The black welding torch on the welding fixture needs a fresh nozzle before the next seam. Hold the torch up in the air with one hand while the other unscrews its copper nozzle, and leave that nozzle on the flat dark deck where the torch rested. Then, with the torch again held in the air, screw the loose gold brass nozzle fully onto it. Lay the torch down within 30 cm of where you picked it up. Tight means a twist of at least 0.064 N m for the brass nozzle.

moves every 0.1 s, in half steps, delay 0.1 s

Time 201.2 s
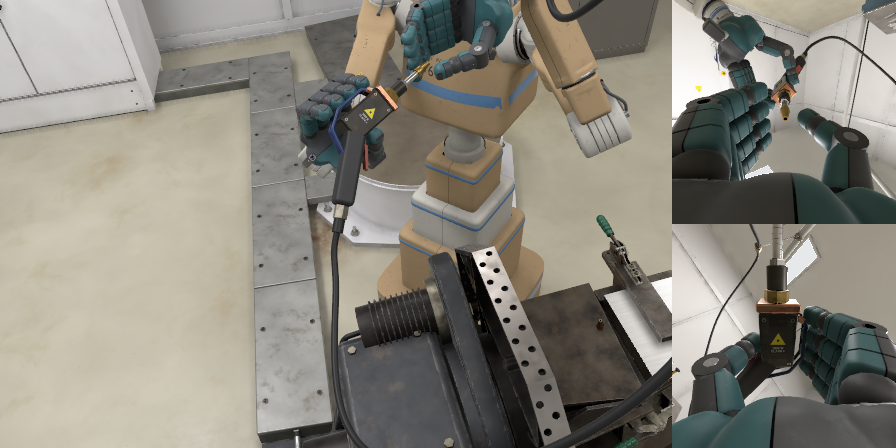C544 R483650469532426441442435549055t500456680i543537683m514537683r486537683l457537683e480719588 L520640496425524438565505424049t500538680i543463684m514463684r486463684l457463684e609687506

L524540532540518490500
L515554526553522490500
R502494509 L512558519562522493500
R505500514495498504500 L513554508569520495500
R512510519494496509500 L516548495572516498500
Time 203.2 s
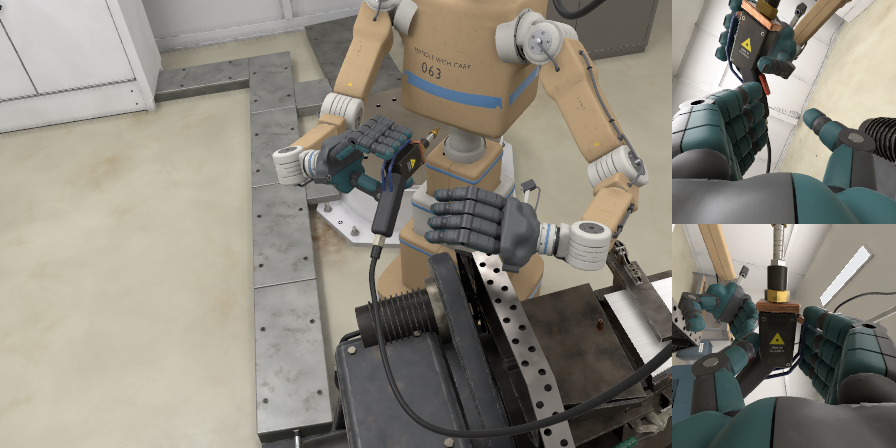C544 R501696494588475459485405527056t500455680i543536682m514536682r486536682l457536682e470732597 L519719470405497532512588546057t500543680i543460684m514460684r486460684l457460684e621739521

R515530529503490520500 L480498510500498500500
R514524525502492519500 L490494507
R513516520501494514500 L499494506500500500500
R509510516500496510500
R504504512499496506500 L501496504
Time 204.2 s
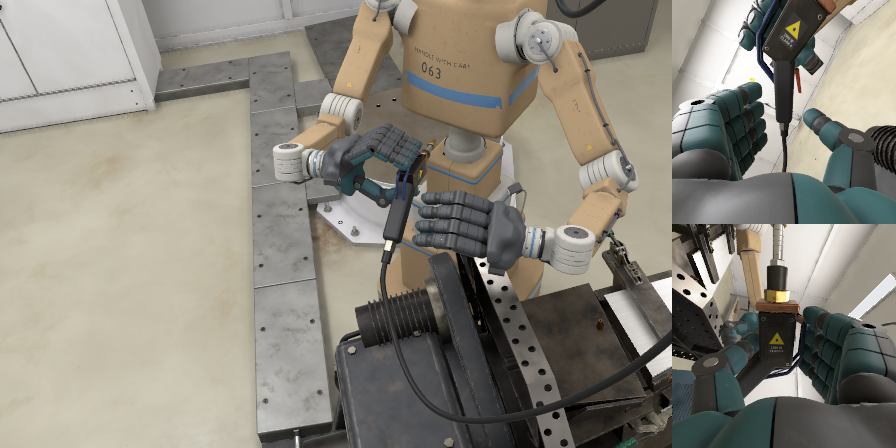C544 R504706500594492467499402521056t500454681i543536682m514536682r486536682l457536682e470733598 L515719471405496531512587547057t500543680i543460684m514460684r486460684l457460684e620740521

hold
hold
hold
R500492507
R500490510
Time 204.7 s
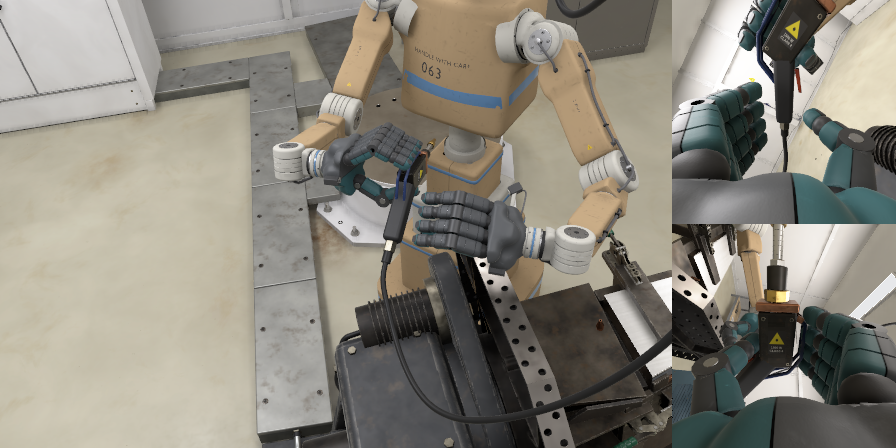C544 R504706500594492467499402521056t500454681i543536682m514536682r486536682l457536682e470733598 L515719471405496531512587547057t500543680i543460684m514460684r486460684l457460684e620740521

hold
R502492509
hold
hold
L487492510499498498500
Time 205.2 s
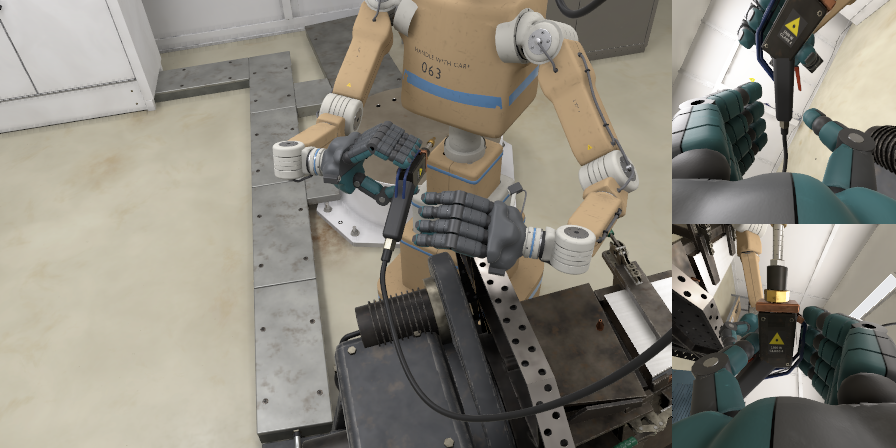C544 R504706500594492467499402521056t500454681i543536682m514536682r486536682l457536682e470733598 L515719471405496531512587547057t500543680i543460684m514460684r486460684l457460684e620740521

L475488517499498496500
L464486522498498494500
L458488521498498494500
L462492519
L469494516
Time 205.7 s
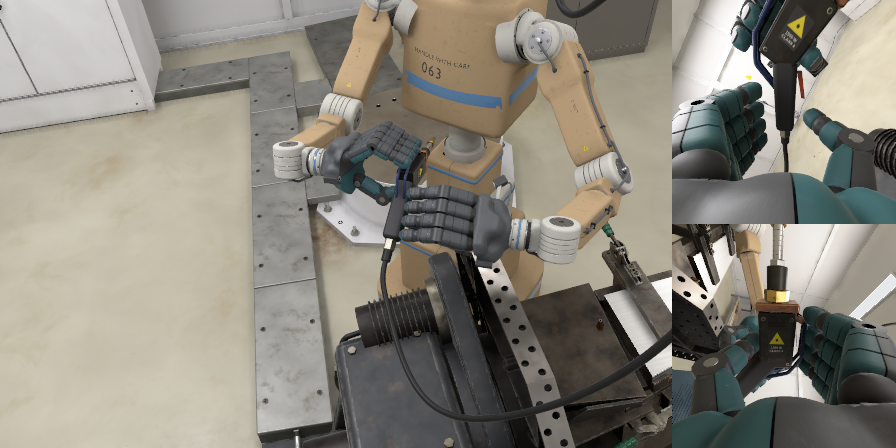C544 R504706501594492467499402521056t500454681i543536682m514536682r486536682l457536682e470733598 L506718475405500530515587547057t500543680i543460684m514460684r486460684l457460684e615742521

L478496511
L487496510
L495496506
hold
hold
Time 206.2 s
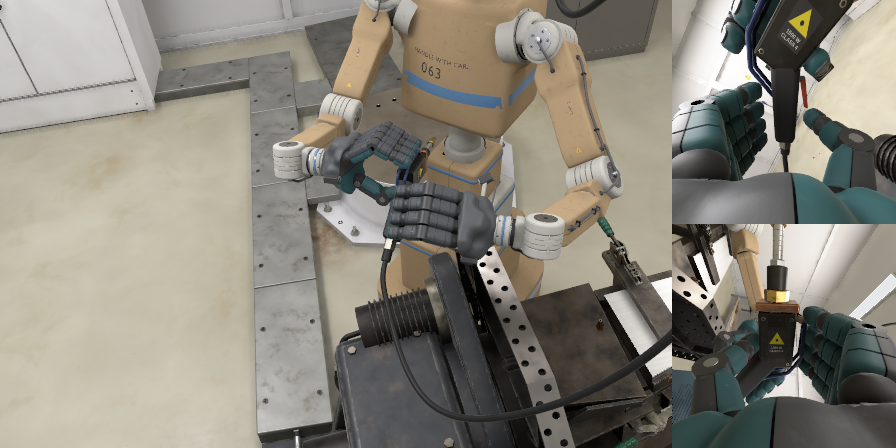C544 R504706500594492467499402521056t500454681i543536682m514536682r486536682l457536682e470733598 L502718476405500530514587547057t500543680i543460684m514460684r486460684l457460684e612743521

Lt500495500i500505500m500505500r500505500l500505500
hold
Li500505500m500505500r500505500l500505500
Lt500495500i500505500m500505500r500505500l500505500
Lt500495500i500505500m500505500r500505500l500505500
Lt500495500i500505500m500505500r500505500l500505500
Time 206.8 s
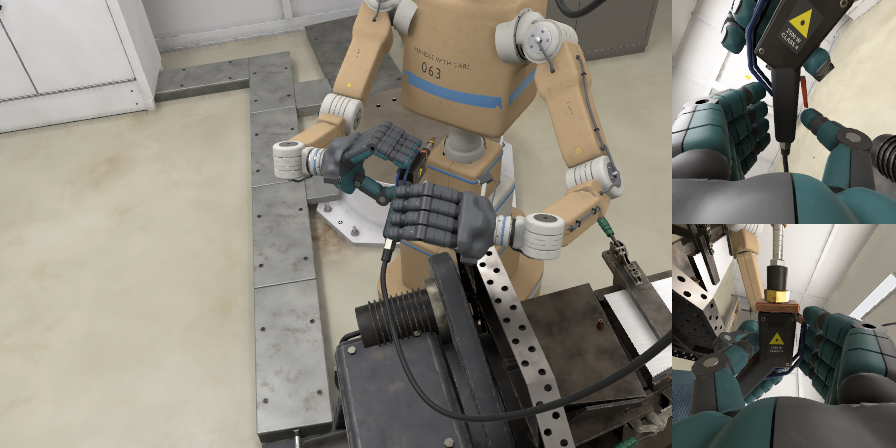C544 R504706500594492467499402521056t500454681i543536682m514536682r486536682l457536682e470733598 L502718476405500530514587547045t500538680i543467684m514467684r486467684l457467684e612743521

Lt500495500i500505500m500505500r500505500l500505500
Lt500495500i500501500m500505500r500505500l500505500
Lt500495500i500499500m500505500r500505500l500505500
Lt500500501m500505500r500505500l500505500
Lt500501500m500505500r500505500l500505500
Lm500506500r500506500l500506500
hold
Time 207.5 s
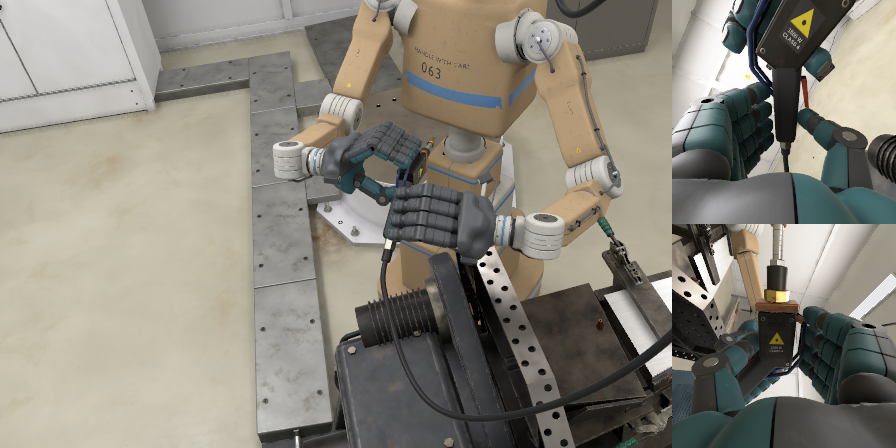C544 R504706501594493467499402520056t500454681i543536682m514536682r486536682l457536682e470733598 L502718476405500530515587547036t500535681i543473684m514473684r486473684l457473684e612742521

Lm500506500r500506500l500506500
Lm500507499r500507499l500507499
hold
R501492504497500502500 Lm500507499r500507499l500507499
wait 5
Lt500489497i500506498m500506498r500506498l500506498
Lt500479493i500510497m500510497r500510497l500510497
Lt500470488i500514495m500514495r500514495l500514495
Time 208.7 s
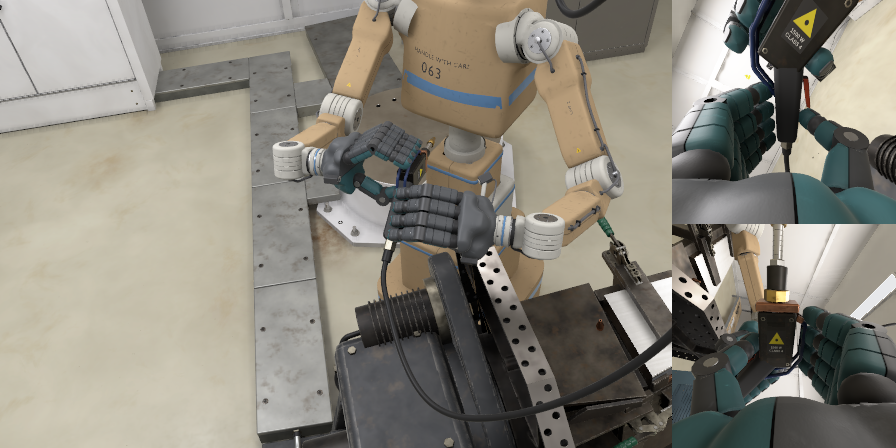C544 R504706501594493467500402520056t500454681i543535682m514536682r486535682l457535682e470733598 L502718476405500530515587548033t500534680i543475684m514475684r486475684l457475684e612742521

Lt500473490
Li500514496r500514496l500514496
Lm500513496
Rt500532492m500489496r500490497
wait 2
R502494506
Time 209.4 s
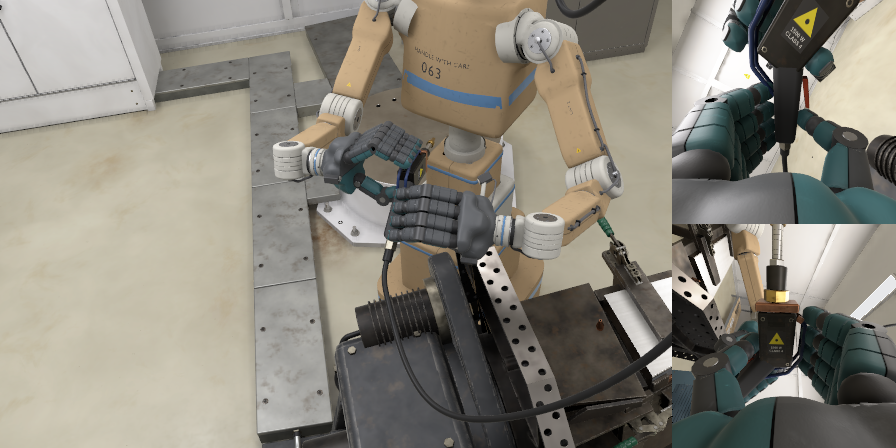C544 R505706501594493467500402521056t500454681i543535682m514536682r486535682l457535682e470733598 L502718476404500529515586548029t500531679i543476684m514476684r486476684l457476684e612742521

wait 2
R499492506
R499494506500500500500t500529493i500492499m500490497r500491498l500492499
Rt500513498i500497500m500495499r500496499l500497500
Rt500499500i500501500m500501500r500501500l500501500
Rt500499500
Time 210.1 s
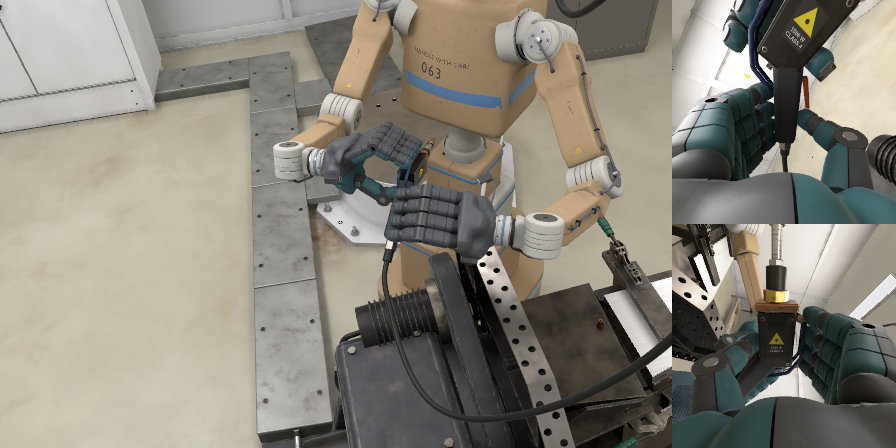C544 R505706501594492467499402521057t500453681i543536682m514536682r486536682l457536682e470733598 L502718476404500530515587548029t500531679i543476684m514476684r486476684l457476684e612743521

Rt500499500i500502500m500502500r500502500l500502500
Rt500500499i500503500m500503500r500503500l500503500
Rt500499500i500505500m500505500r500505500l500505500 L501492504498500501500
Rt500494500i500513501m500513501r500513501l500513501 Lt500477493i500512496m500511496r500512496l500512496
Rt500490500i500515501m500515501r500515501l500515501 Lt500480494i500510496m500510496r500510496l500510496
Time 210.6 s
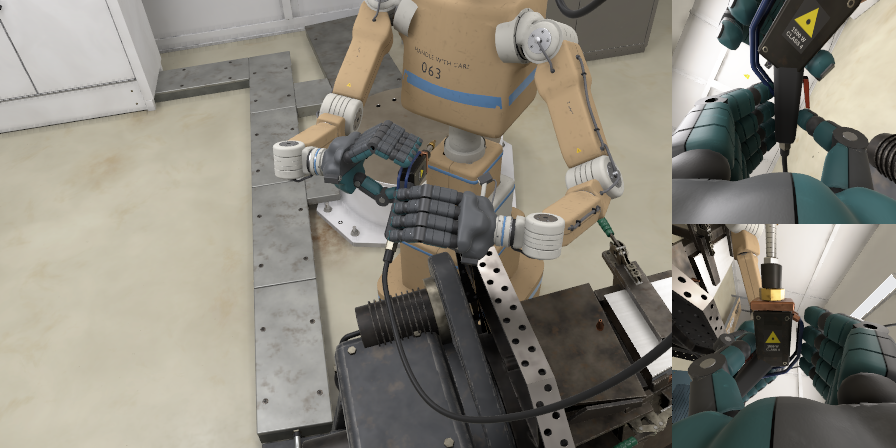C544 R505706501594493467500402521066t500447681i543539682m514539682r486539682l457539682e470733598 L502718476404501530515587547029t500532679i543477684m514477684r486477684l457477684e613742521

Rt500490500 Lt500477493i500511496m500511496r500511496l500511496
Rt500491499i500507500m500507500r500507500l500507500 L499492506t500474491i500512496m500512496r500512496l500512496
Rt500498499 Lt500473490
Rt500503500
R492498509i500501500m500501500r500501500l500501500
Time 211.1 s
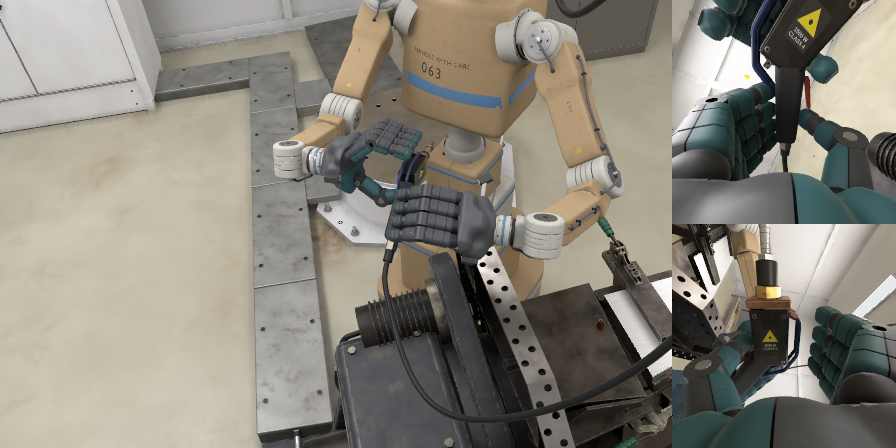C544 R505705501594493467500402521089t500438680i543553683m514553683r486553683l457553683e470733598 L502718476404501530515588546029t500533679i543478683m514478683r486478683l457477683e613743521

R480498513
R464496519
R454496525
R445500527
R443502523
